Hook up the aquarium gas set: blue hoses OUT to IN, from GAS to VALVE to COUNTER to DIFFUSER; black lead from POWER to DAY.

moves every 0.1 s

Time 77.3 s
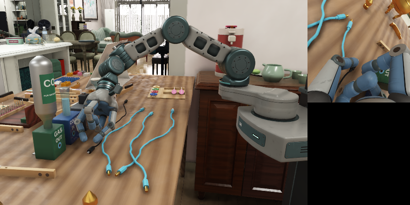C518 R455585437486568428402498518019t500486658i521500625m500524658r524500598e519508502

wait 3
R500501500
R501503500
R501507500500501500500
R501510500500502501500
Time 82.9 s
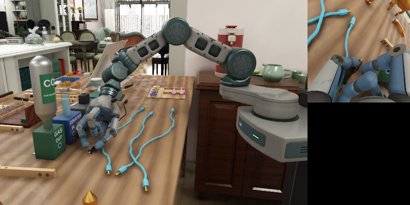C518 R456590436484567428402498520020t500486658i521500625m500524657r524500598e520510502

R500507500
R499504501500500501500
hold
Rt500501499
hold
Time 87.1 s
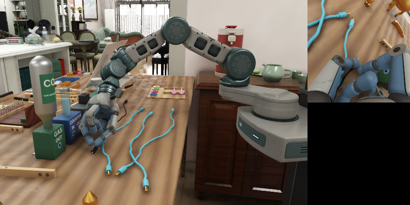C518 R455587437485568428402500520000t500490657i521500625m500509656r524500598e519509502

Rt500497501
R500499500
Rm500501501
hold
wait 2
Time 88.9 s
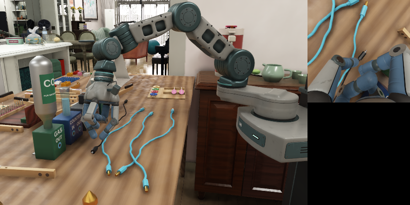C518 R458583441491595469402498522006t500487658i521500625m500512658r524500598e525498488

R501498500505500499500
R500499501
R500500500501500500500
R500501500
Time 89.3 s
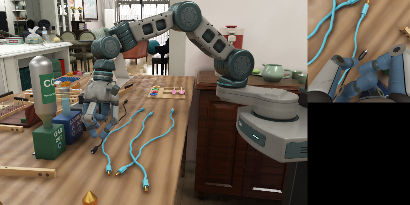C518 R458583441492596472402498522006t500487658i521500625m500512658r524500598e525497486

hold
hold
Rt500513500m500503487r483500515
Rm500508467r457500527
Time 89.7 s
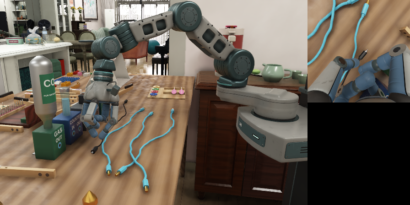C518 R458583441491596472402498522000t500493659i521500625m500512651r515500607e525497486

Rm500509470
Rr473500513
Rm500502492r489500502
Rm500502497r495500500
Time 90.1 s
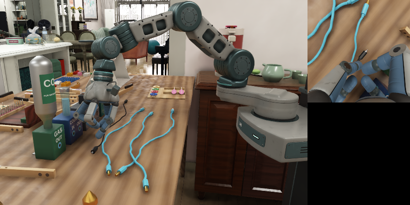C518 R458583441491596472402498522001t500500658i521500625m500519625r482500624e525497486

Rr497500500
hold
hold
Rt500492501i495500502m500495502
hold
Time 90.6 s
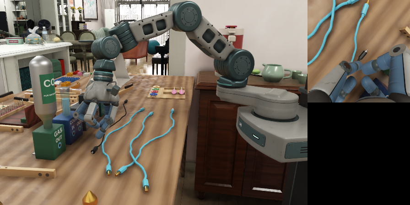C518 R458583441491596472402498522003t500498658i520500625m500520625r479500624e525497486

Rt500492500i495500502m500495502
Rt500491500i495500502m500495502
Rt500494499i495500502m500495502
Ri495500501m500495501
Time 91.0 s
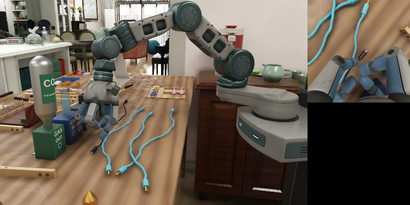C518 R458583441491596472402498522008t500487658i514500628m500514628r479500624e525497486

Ri494500500m500495501
Ri494500498m500495501
Ri493500497m500495501
Ri493500496m500495501
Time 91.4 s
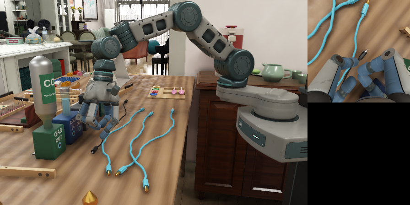C518 R458583441491596472402498522005t500486657i510500630m500510632r479500624e525497486

Ri492500495m500495501
Ri492500494m500494501
Rm500494501
Ri495500501m500495501
Ri491500492m500496502
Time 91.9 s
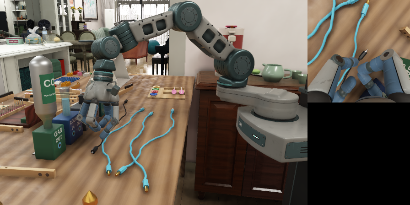C518 R458583441491596472402498522005t500486657i510500634m500510637r479500624e525497486

Ri491500491m500497502
Ri491500491m500498502
Rm500499503
Ri491500491m500499503
Rm500499503
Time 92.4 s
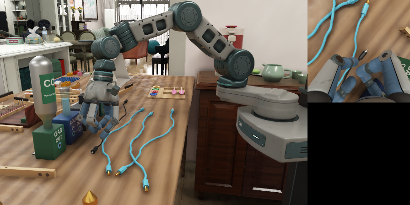C518 R458583441491596472402498522007t500486657i504500628m500512644r479500624e525497486

Ri492500491m500500503
Ri493500493
Ri493500494m500503504
Ri494500494m500503504
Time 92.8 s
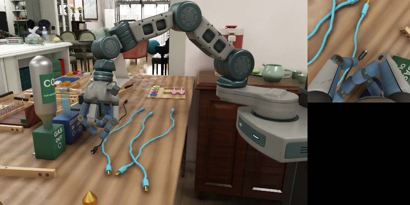C518 R458583441491596472402498522008t500486657i495500620m500513647r479500624e525497486

Ri494500494m500503504
Ri494500494m500503504
Ri494500494m500504504
Ri494500494m500504504
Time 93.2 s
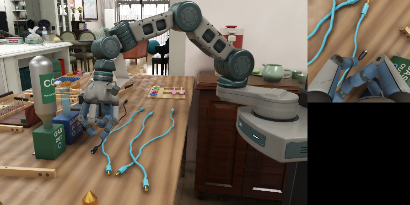C518 R458583441491596472402498522012t500486657i492500618m500517652r477500625e525497486

Ri494500494m500504503
Ri494500493m500505503
Rm500505503
Ri494500492m500504503
Ri494500492
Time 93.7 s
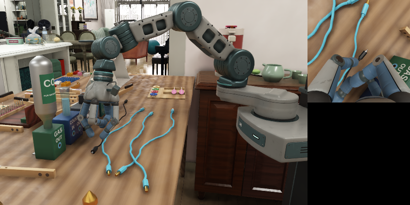C518 R458583441491596472402498522018t500486657i490500617m500523657r475500626e525497486

Ri494500492
Ri495500493
Ri495500494
Ri495500494
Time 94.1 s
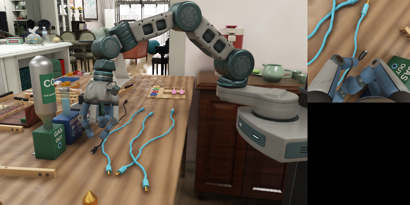C518 R458583441491596472402498522020t500486657i483500607m500525658r478500625e525497486

Ri495500494
Ri495500494
Ri496500495
hold
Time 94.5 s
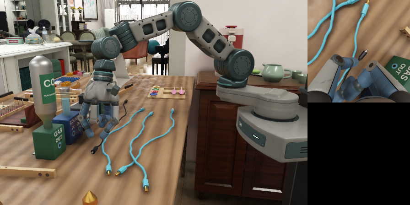C518 R458583441491596472402498522020t500486657i477500600m500525658r479500624e525497486

hold
R500502498499499500500
R499505496497498501500
R498510493495497501500
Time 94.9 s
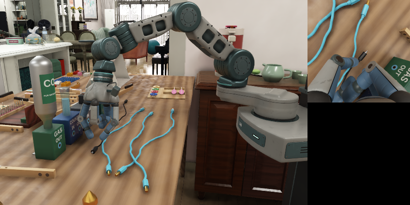C518 R458584440491595470402498521020t500486657i476500598m500525658r479500624e525498486

R498513490494497501500
R496513491496498501500
R495511494497498501500
R495508498
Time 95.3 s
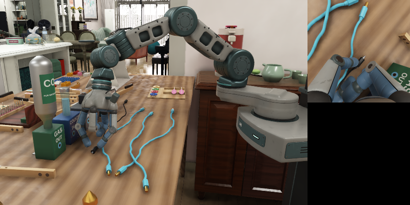C518 R457589436492593464402498517020t500486657i476500598m500525658r479500624e522502486

R494505500
R496503500
R499504500
R500503500
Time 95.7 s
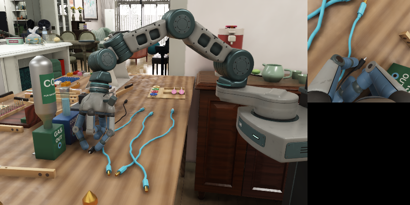C518 R455591436491593463401498517019t500486657i476500598m500525658r479500624e520503486

hold
Rt500500501
hold
Rt500499502
R500503500
Rt500498501
R500503500
R500502500t500497500
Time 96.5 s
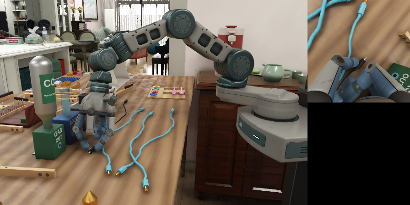C518 R455591436491592463401498517019t500487658i476500598m500525658r479500624e520503486

R500501500t500497499
Rt500497499
hold
Rt500499501
